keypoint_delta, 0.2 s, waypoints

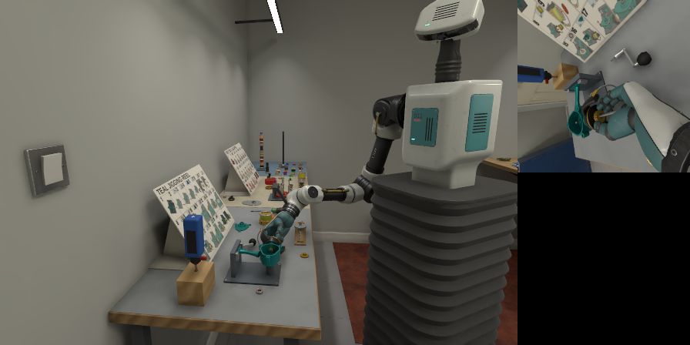R 37 428 912, -8 14 -99, -74 66 16, 21, tips 15 29 125, 24 65 126, 6 65 126, -10 40 66, -21 39 59. Base. Camera 1300, 0 21 98, 100 2 0

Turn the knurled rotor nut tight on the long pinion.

R494503500490501501528485494t501519494i498486496m500488495r500500497l501500497 B500500500
